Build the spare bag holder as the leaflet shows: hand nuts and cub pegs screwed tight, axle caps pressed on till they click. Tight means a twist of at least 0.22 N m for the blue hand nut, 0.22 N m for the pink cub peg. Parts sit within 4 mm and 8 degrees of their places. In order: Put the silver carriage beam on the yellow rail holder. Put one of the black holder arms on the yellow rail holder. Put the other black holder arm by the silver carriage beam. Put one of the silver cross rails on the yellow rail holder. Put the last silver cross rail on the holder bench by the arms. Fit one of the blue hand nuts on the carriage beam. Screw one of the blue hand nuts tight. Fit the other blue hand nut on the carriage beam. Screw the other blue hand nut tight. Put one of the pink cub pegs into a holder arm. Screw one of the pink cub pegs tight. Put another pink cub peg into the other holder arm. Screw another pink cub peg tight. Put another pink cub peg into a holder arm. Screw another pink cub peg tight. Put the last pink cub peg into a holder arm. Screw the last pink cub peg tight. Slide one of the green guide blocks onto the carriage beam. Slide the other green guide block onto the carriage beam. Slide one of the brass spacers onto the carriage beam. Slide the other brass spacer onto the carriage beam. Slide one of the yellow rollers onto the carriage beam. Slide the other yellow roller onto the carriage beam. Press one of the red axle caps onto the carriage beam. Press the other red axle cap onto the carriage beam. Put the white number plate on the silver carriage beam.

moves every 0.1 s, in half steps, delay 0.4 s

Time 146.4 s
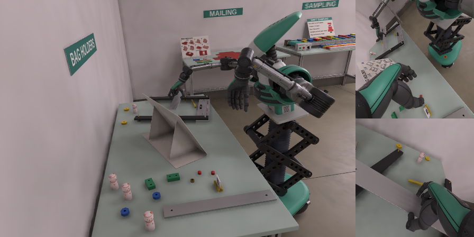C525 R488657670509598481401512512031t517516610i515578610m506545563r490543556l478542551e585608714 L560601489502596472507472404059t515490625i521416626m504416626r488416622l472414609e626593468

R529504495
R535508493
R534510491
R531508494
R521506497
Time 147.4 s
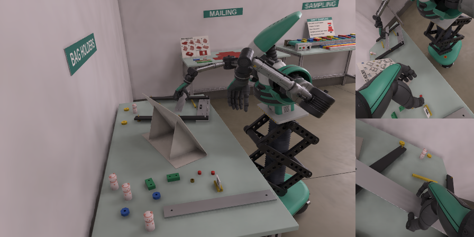C525 R497661668509598481401512512031t517516610i515578610m506545563r490543556l478542551e592607717 L560601488502596472507472404059t515490625i521416626m504416626r488416622l472414609e626593468

R502508499
R502508499
R500510500t500524490
R500512500
R502510499
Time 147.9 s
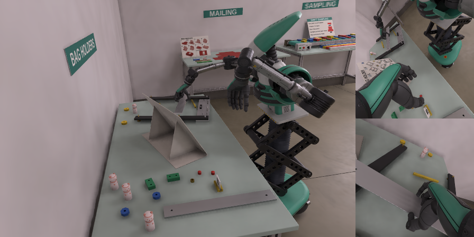C525 R497663668509598480401512512031t517516610i515578610m506545563r490543556l478542551e592607717 L560601488502596472507472404059t515490625i521416626m504416626r488416622l472414609e626593468

R503506501
R503506501
hold
hold
R501502502
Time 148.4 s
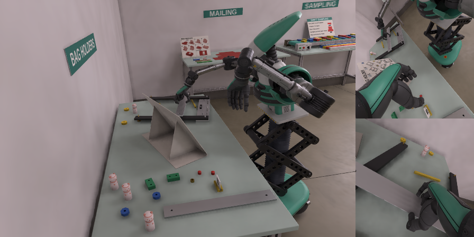C525 R497666668509598480401512512030t516516610i515578610m506545563r490543556l478542551e591608717 L560601488502596472507472404059t515490625i521416626m504416626r488416622l472414609e626593468

R500498500
R498496501
R496496500
R494498501
R496500500
R497500499
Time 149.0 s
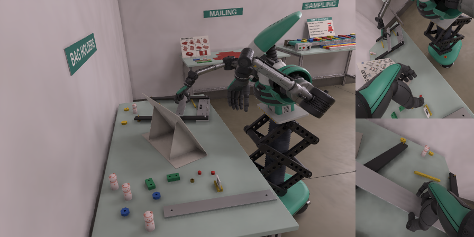C525 R497666668509598481401512512030t516516610i515579610m506545563r490543556l478542551e591608717 L560601488502596472507472404059t515490625i521416626m504416626r488416622l472414609e626593468

R499498498
hold
R500496500
hold
hold
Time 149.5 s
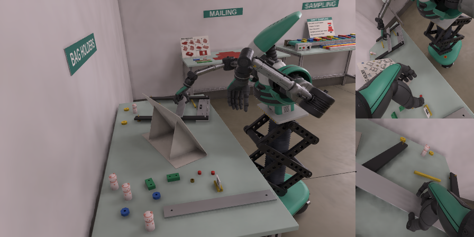C525 R496667668509598480401512512030t516516610i515579611m506545563r490543556l478542551e590609716 L560601488502596472507472404059t515490625i521416626m504416626r488416622l472414609e626593468

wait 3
R503496501500502500500
R504496500
R504500500500502500500
R503504498
R502508499
R502506499
R502502499
hold
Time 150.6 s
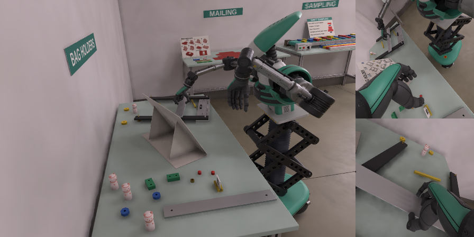C525 R496667668509598480402512513030t516516610i515579611m506545563r490543556l478542551e591609716 L560601488502596472507472404059t515490625i521416626m504416626r488416622l472414609e626593468

hold
hold
R499498503
hold
R502498499
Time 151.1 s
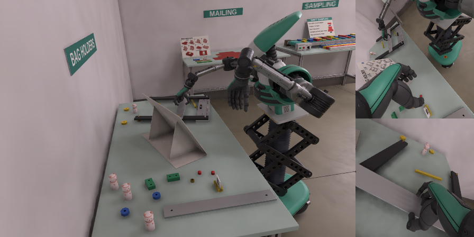C525 R497669667509598480402512514030t516516610i515579611m506545563r490543556l478542551e590609716 L560601488502596472507472404059t515490625i521416626m504416626r488416622l472414609e626593468

R506498494
R502498496
R497498499
R501498502
R506498503
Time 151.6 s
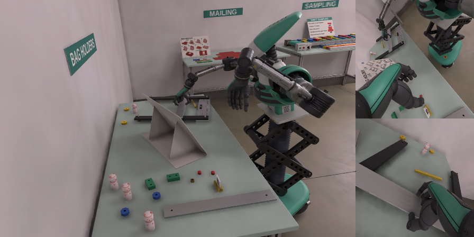C525 R496670668509598480402512514030t516516610i515579611m506545563r490543556l478542551e590609716 L560601488502596472507472404059t515490625i521416626m504416626r488416622l472414609e626593468

R505498504
R500500500
hold
hold
hold
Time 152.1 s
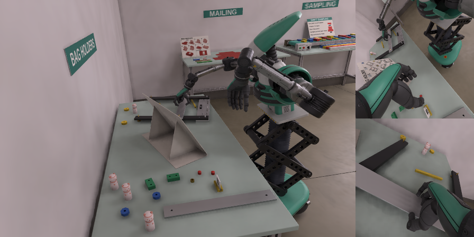C525 R497670667509598480402512514030t516516610i515579611m506545563r490543556l478542551e591609716 L560601488502596472507472404059t515490625i521416626m504416626r488416622l472414609e626593468

R502502499506500503500t500512496i502487497 L500498500498500501500t500496500i500504500m500506500r500505500l500506500
R502502499513498506500t500501500i500499500 L500498500497500499500
R502500496517498506500t500499502i500501502 L500498500497500499500i500504500m500506500r500505500l500505500
R502496496517498506500t500499503i500502503 L500498500t500497500i500504500r500503500l500502500
R502484496517500509500t499498505i500502504 L498500501t500496500
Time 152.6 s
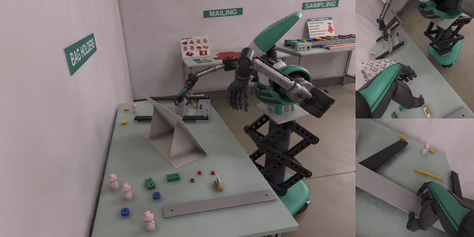C525 R497670668509598481402511514030t516516610i515579611m506545563r490543556l478542551e591609716 L560601488502596472507472404059t515490625i521417626m504416626r488416622l473414609e626593468

R502468496517500509500t499499505i500502505 L497502499t500498499m500501499
R502444499513500506500t500494509i500503509m500499504r500498504l500499503 Lt501491499i500505499m500503499
R502424499t500493507i500505507m500498507r500499503 Lt500499500i500501500m500500499
R502404499t500494504m500498507r500498507l501498506 Lm500499500
R500392500m500500506r500499504e496474500 Li500498500
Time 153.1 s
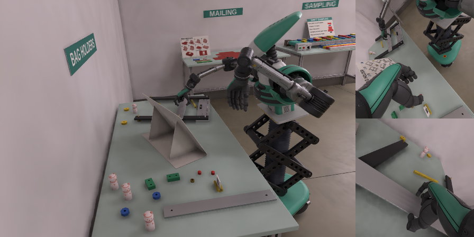C525 R497669667502600495401502514035t515514614i515582615m506545563r490543556l478542551e590610716 L560601488502596471507471405046t515484625i521423626m504423626r488423622l473421609e626593468

R500384500500500500500t500498500i500501500m500501505r500500504l500500503
R500384500r500500502l500500502
R500384500t498499500r500500502l500500502
R501384502
R501384506t499500500r500499501
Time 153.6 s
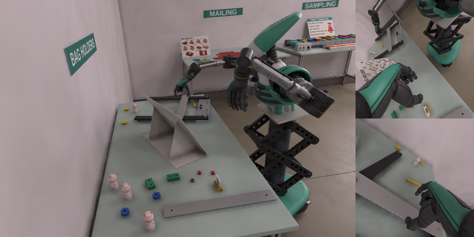C525 R497646667500600499401500514043t515507622i515587623m506543571r490541563l479539557e590606717 L560601488502596471507471405044t515482625i521424625m504424625r488423622l473421609e625593468

R505386513r500499501
R509390527e486474492
R514398543r500500501e495470496
R518412563
R524426581
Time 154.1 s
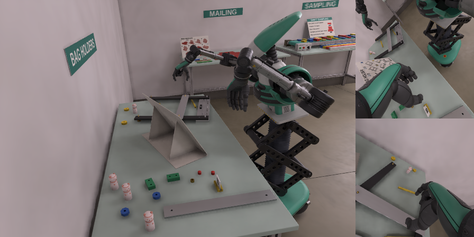C525 R497617668499600499401500514045t514505622i515588623m506544574r490541565l478539559e586601714 L560601488502596471507471405044t515483625i521424625m504424625r488423622l473421609e625593468

R530448596
R533466604
R533482608
R532492606
R526498584
